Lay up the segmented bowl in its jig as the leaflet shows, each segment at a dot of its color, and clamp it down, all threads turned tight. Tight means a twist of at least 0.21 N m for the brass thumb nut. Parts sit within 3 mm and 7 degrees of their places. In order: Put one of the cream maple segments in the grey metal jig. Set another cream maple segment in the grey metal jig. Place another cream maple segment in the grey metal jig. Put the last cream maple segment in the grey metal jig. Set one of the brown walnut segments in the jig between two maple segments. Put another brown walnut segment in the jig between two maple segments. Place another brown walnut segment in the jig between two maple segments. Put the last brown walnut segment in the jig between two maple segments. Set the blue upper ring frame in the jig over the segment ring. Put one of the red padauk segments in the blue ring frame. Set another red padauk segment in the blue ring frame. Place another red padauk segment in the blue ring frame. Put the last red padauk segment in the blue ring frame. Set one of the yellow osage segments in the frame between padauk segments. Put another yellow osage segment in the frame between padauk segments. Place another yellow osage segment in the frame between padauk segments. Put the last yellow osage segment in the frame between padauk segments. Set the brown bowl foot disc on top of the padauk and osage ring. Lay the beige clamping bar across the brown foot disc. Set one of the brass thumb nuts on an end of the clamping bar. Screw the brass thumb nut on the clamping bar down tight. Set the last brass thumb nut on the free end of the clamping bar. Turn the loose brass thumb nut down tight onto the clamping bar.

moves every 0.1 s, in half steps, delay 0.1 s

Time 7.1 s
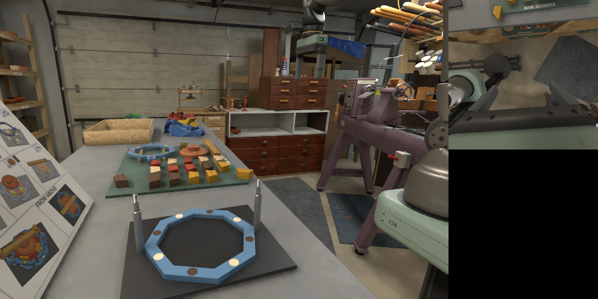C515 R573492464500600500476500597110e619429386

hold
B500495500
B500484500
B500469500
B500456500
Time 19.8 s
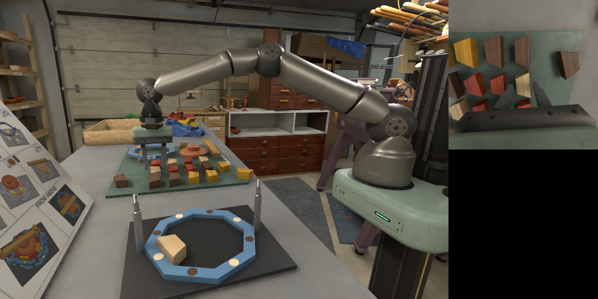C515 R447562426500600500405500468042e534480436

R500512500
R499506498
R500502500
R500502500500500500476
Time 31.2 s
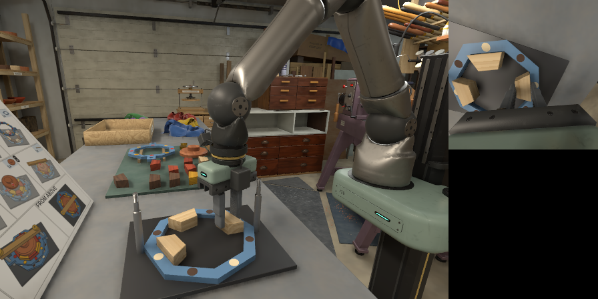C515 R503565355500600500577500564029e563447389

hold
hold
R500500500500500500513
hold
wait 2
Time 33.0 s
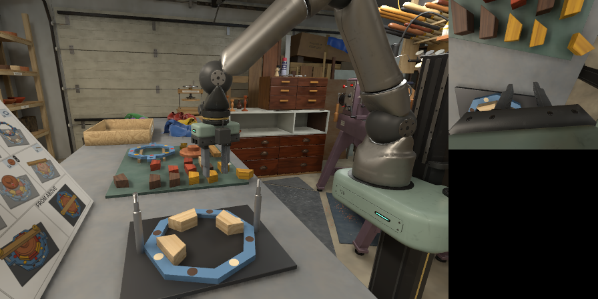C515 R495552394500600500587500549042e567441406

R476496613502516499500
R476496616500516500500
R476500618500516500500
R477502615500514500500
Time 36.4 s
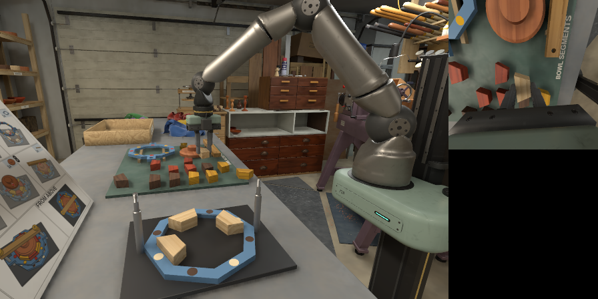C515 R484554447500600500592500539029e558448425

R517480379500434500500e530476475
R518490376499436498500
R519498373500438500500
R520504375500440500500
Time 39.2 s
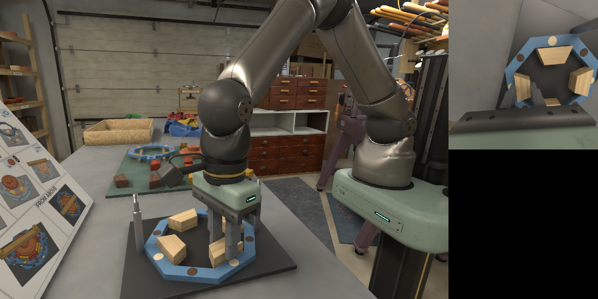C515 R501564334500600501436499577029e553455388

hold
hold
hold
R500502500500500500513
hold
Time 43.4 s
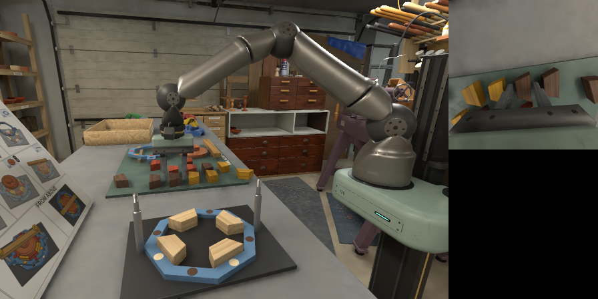C515 R465565412500600500402500481041e542466435

hold
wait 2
R501484497
R503466492
R506458466500504500500
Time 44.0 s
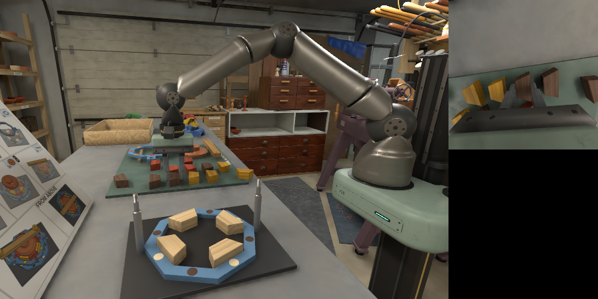C515 R465564412500600500402500481029e543465435

R511460435500508500500
R514468405500512500500
R520476389500514500500
R520482380500516500500
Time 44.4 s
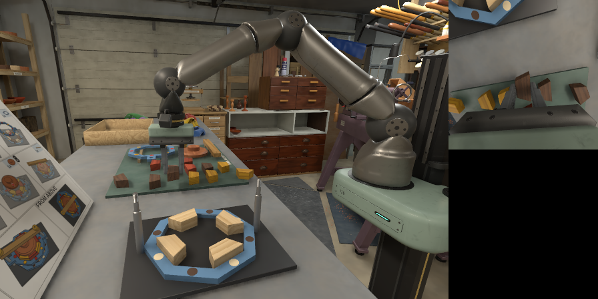C515 R467555398500600500401500486029e545461428

R522486379500516500500e494500441
R519492378500514500500e491506440
R520498380500514500500e490510436
R520504384500516500500
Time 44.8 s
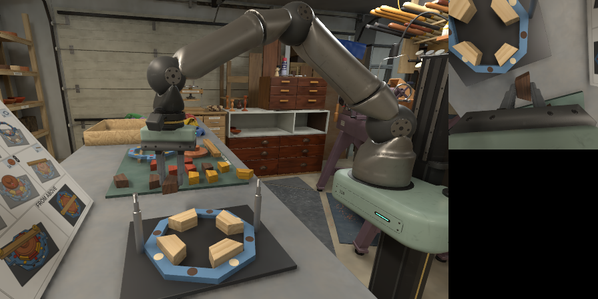C515 R471552371499600500400499498029e544460414

R516510395500514500500
R512518423499510498500
R508522456
R502514481498502501500
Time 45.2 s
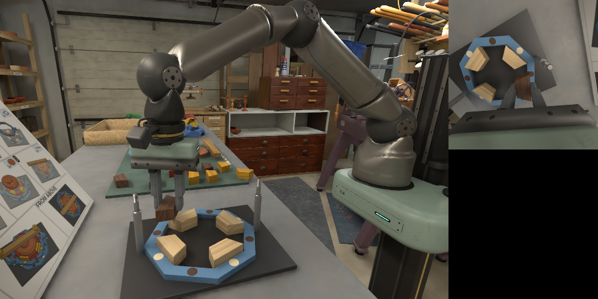C515 R475554349500600501400500508029e542464401

hold
hold
R501500502
hold
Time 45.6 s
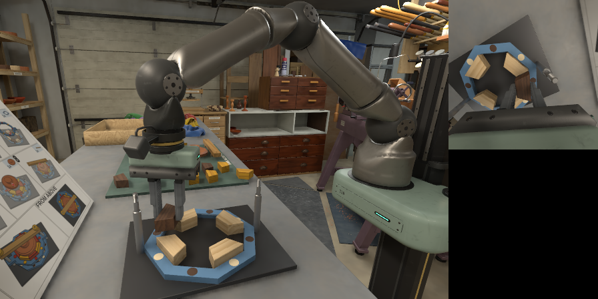C515 R475556347500600500400500509029e541465400

R499504503
R500510504
R500516504
R501516502
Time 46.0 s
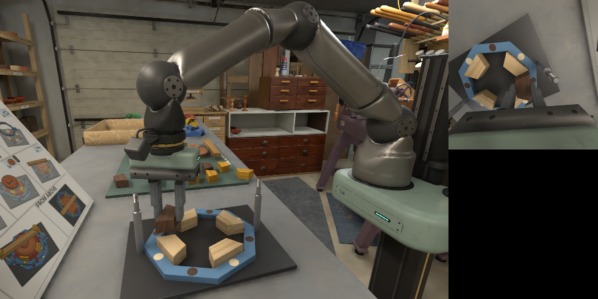C515 R476557347500600500400500509029e541465400

R500518500
R500520500501500502500
R500520500
R500518500
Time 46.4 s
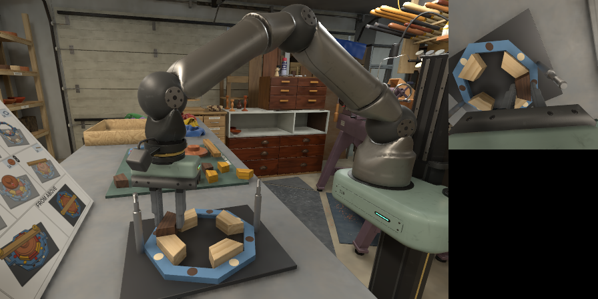C515 R476561347499600500400499509029e540466400

R500514500
R500510500
hold
R500502500
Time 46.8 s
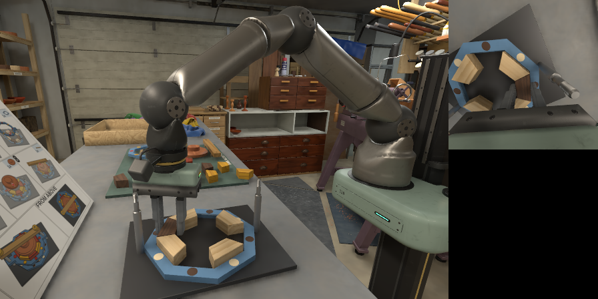C515 R476565347499600500400499509029e539467399

hold
hold
R500502500500500500513
hold
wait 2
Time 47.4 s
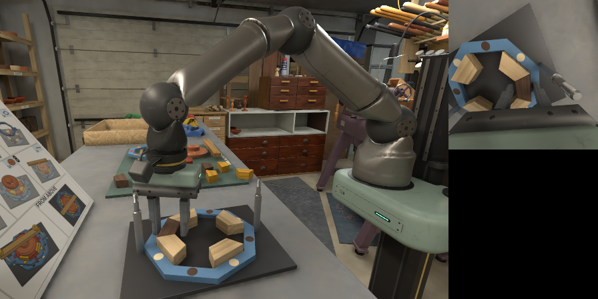C515 R476565347499600500400499509042e539467399

R500490500
R500476500
R492464511500496500500
R475460527503490501500
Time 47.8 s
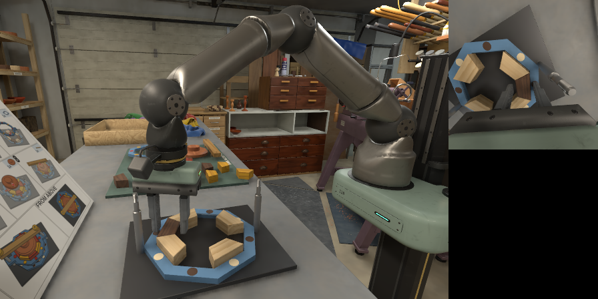C515 R476563347499600500400499509042e540466399

R458462551506484504500
R440470573509476505500
R427478588511470504500
R422484593512468506500
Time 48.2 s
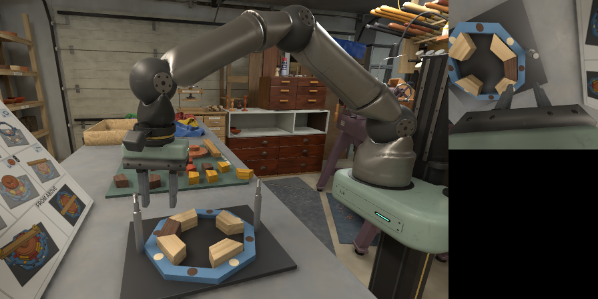C515 R467554358497600504400497496042e539466404

R422488593512468506500
R423490594513468505500
R423496594514468502500
R424498592514468502500
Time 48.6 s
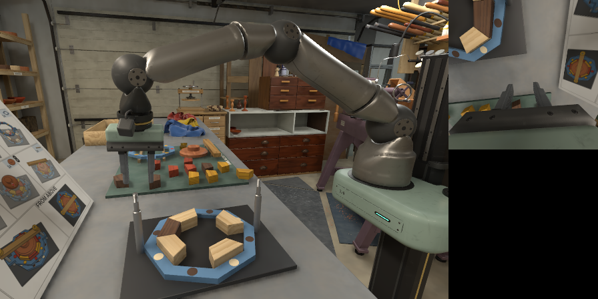C515 R450551379492599512404495472042e535473409

R423504590512468503500
R429508587512472503500
R444514569512478501500
R463520544507486501500
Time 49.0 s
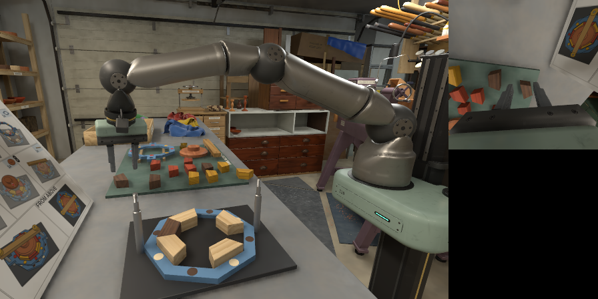C515 R433552399487597519413498450042e528486412

R480516523504492503500
R491506509
hold
hold
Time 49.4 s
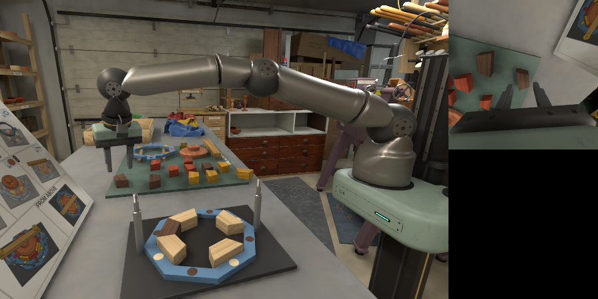C515 R428555406485597521417500444042e525493412

hold
R498510505
R495522509
R494532512
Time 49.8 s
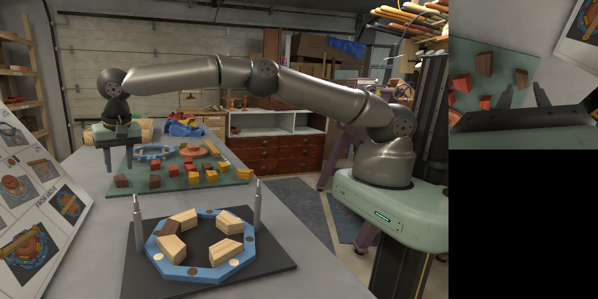C515 R428556406485597521417499444042e525493412

R494534510
R496528506
R498520501
R500512500
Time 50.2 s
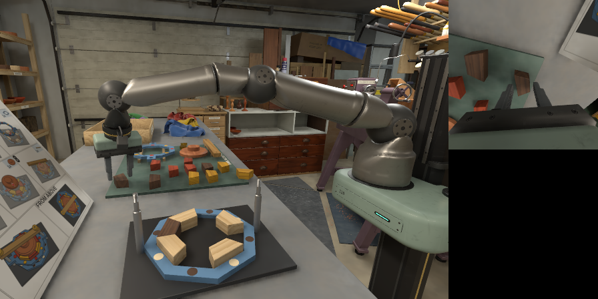C515 R426562408485597521417499444042e524497412

R500508500
hold
hold
R500500500500500500476
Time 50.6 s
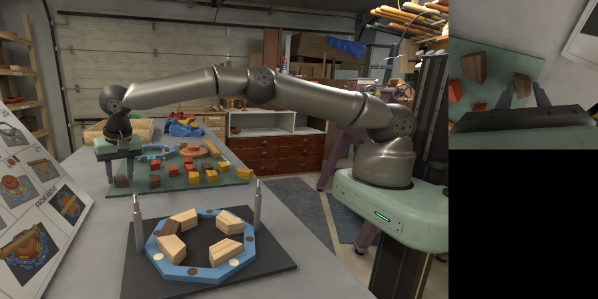C515 R426564408485597521417499444042e524498412

hold
hold
hold
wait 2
R500484500
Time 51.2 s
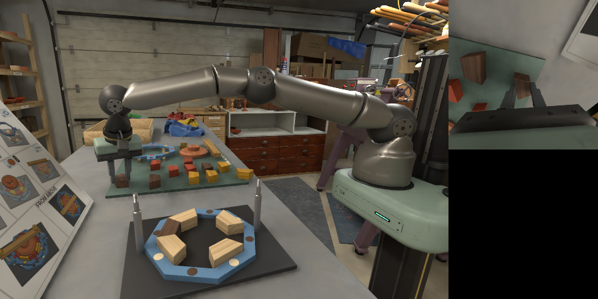C515 R426564408485597521417499444029e524498412

R505468496500502500500
R524464480499506498500e512462507
R546468462499512498500
R570470447500516500500
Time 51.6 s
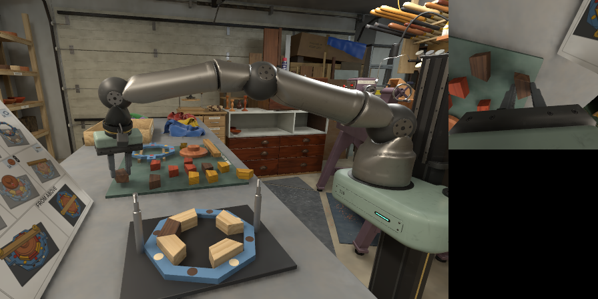C515 R429559406486597521416500445029e525493413

R585476433499520498500
R592482427499522498500
R592488427499524498500
R593490427499524498500
